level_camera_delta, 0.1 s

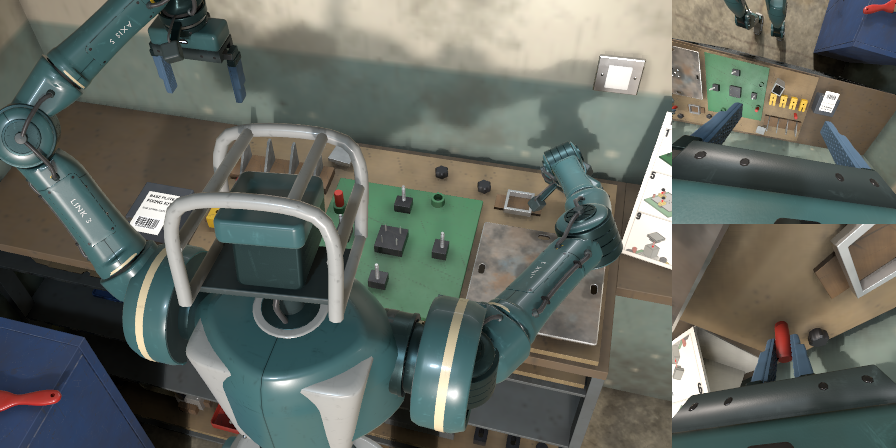R 408 1227 1087, 35 88 31, -67 0 74, 19. L -275 744 938, 0 100 0, -95 0 30, 110. Base. Camera 1280, -7 76 65, 100 9 0

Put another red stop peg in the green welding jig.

R500495500500500500481
